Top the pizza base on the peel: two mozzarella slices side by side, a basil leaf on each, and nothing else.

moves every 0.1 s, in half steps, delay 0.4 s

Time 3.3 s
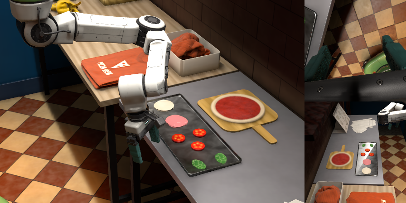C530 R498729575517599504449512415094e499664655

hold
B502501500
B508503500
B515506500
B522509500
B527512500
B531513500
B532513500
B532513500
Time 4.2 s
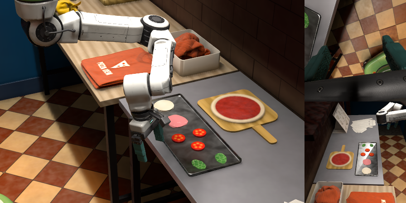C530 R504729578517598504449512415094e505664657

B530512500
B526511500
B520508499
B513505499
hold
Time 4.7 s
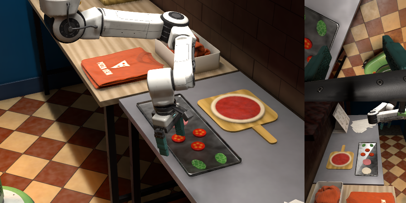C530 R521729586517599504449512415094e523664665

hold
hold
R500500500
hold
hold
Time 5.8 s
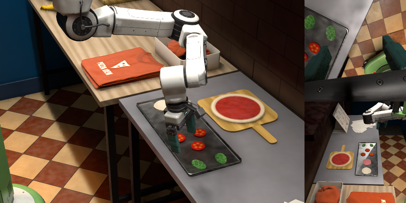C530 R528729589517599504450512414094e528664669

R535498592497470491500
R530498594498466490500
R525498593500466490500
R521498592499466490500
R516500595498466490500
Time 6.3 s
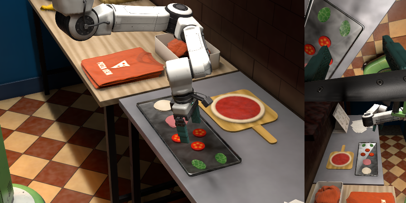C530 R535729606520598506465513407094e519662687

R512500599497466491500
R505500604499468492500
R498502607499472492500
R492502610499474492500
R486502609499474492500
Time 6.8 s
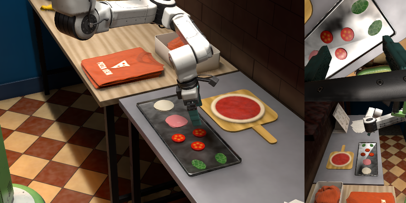C530 R541729632527596511497512401094e503661707

R478504604499470492500
R473504599497466491500
R470504593498466490500
R467502588499466490500
R461504587500466490500
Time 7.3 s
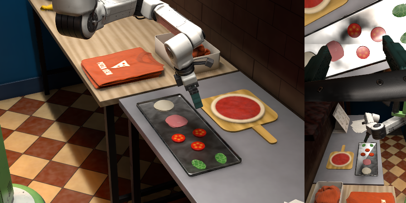C530 R539730661530594518524510404094e479660723

R455506586497466491500
R451506586497468491500
R449504581499472492500
R453504568501480494500
R460504553501486496500
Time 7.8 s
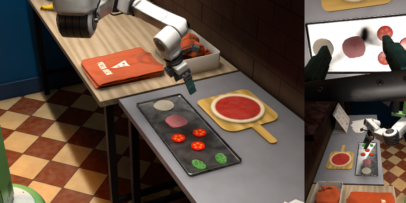C530 R530731686532591526554505416094e453660730

R474502537500492498500
R485500522500496500500
R493500509
hold
hold
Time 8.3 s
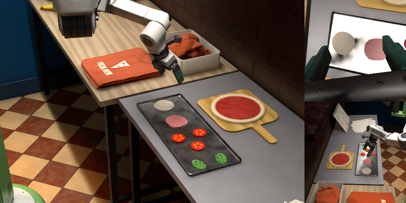C530 R518732704531590531570500429094e432658730

hold
R500508502500500500495
R497518506500498500479
R492534513
R487550516500498500461
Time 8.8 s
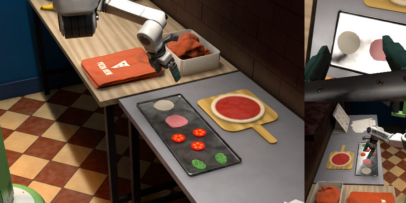C530 R517732706531590531571500429094e431658730

R485564520
R484572524500496500463
R484568524
R487558518500496500475
R490540513e487528490
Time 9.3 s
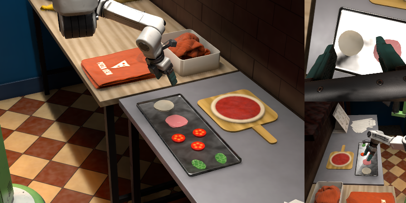C530 R514743709530590532572500430063e428663729

R493524507e489520492
R497510504e494508497
R500502502e500500500
Re500496502
hold
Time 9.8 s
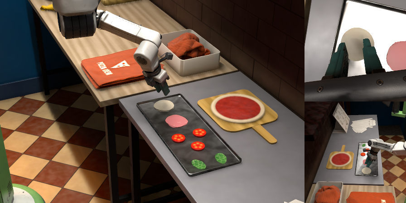C530 R511757714530590533574500433029e424671726

R500500500
R504504503
R509512509
R516522517
R521532523
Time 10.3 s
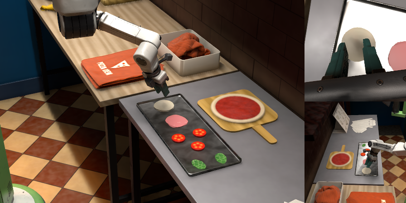C530 R511757714530590533574500432029e425671726

R522538526
R521540523
R516534517
R509526509
R503520505
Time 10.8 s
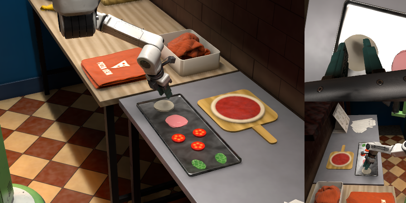C530 R516764719529590533574500433029e429674726

R502516502
R500508500
hold
hold
R500502500500500500490
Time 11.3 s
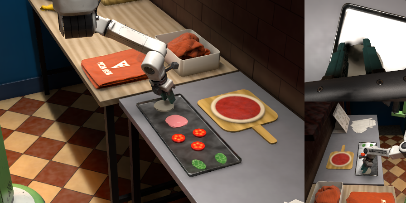C530 R518771722530590533574500432029e432678725

R500502500500500500490
R502502500500500500490
hold
R500502500
R498502502500500500490
R498502502500500500490
R500502500500500500494
hold
R500502500498500500497
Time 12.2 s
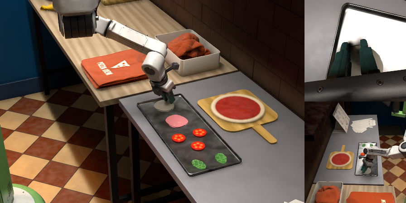C530 R518771722530590533574500432015e432678725

hold
hold
hold
R500494500
R502484498502500500509
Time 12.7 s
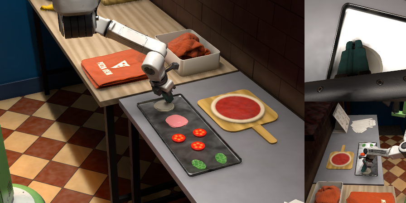C530 R518771722530590532573500432003e432677725

R509466495502502498500e497488504
R515452492503504496500e499480506
R530442488503506496500e513474510
R548440479503508496500e531476511
R567450470505510495500e549490507
R585468460505514491500
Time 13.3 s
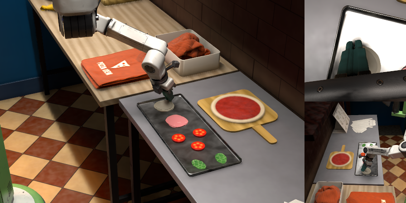C530 R520766721531589533573500431004e432675726

R596488456507516491500
R600498456508518489500
R600500454508520489500
R598500454508520489500
R600502454508518489500
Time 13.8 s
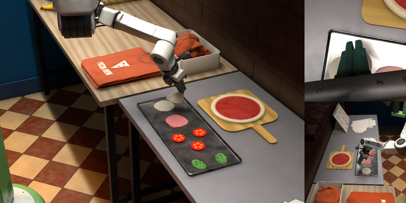C530 R537754714539586533566499425004e446673727

R600500456508518487500
R593500457508516489500
R585500460505514491500e561516471
R570500466503512494500
R554500474503508494500
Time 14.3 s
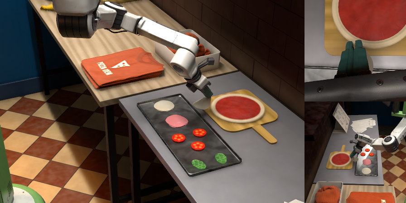C530 R564755702552579531552499414004e468677722

R537500483503504496500
R522500489
R509498495
hold
hold
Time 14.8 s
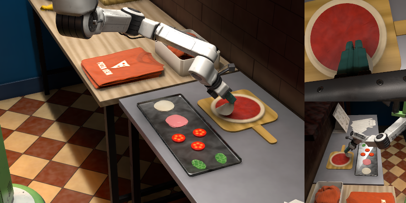C530 R583755692560574528542500409004e482680715

hold
hold
R504506503
R509514507
R518524513
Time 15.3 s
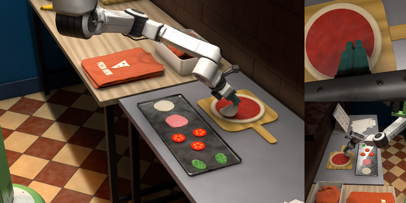C530 R585755692561574528542500409004e483680715

R524530516
R530528515500500502500
R532524517497500506500
R534520517495500507500
R534520517495500507500
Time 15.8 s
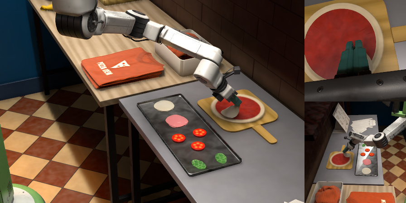C530 R588759694561574528542500409004e485682712

R534520515497500508500
R532518515497500508500
R527514512
R519508509500500502526
hold
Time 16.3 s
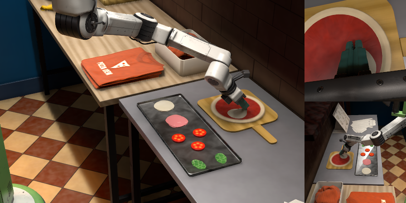C530 R597766698556578526543500409004e495682706

R502500500
hold
hold
hold
hold
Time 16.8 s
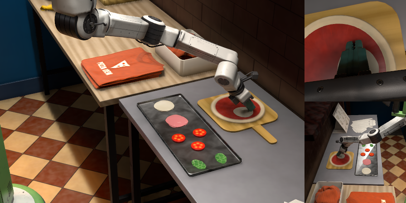C530 R602768701554581525543500409004e499682702

hold
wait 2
R498492502
R494480501500500502500
R486464502498496502500
R475452502498494502500
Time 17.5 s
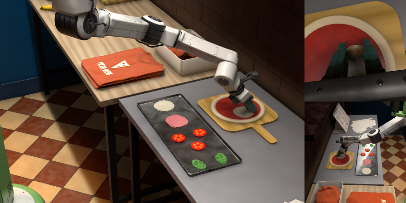C530 R602768700554580525543500409030e499682702

R454444507497492504500
R434448510497492504500
R411464515497490504500
R396484517497488506500
R390496518497488506500
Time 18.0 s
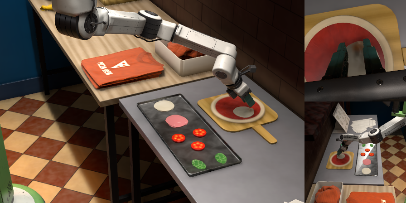C530 R596759701551582526546500411030e494677709

R388504516495486505500
R388506516495484505500
R386506515495484507500
R388506518497484508500
R388506518497484506500
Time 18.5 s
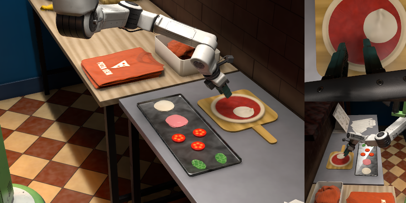C530 R569754706545584529555499417030e473674722

R388506516495486505500
R388504516495486505500
R392504516497486506500
R399504515497488506500
R415504512497492504500
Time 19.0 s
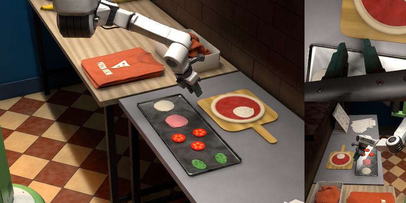C530 R539755710537587532567499425030e449673727

R434502508497494504500
R455502505
R473500504
R488500502
hold
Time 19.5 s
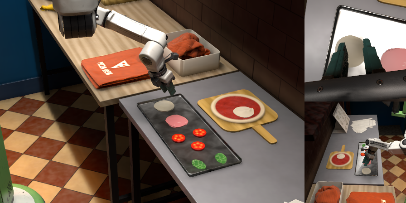C530 R515756713531589532573500432030e429669728

R500500500
hold
R502500500
R503506505
R509512509
R516526517
R523536524
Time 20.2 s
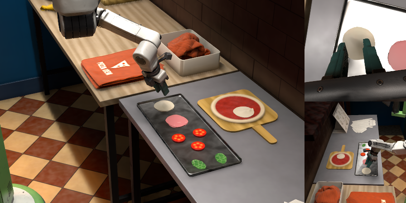C530 R511756714530590532574500432030e426668727

R526542526e521528495
R523544524
R516538517
R509530509
R503522505
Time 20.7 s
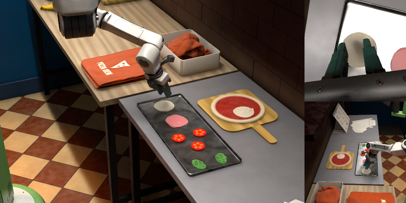C530 R515763718530590532574500432030e430672727

R502516500500500500476
R502508500
hold
R502504502
hold
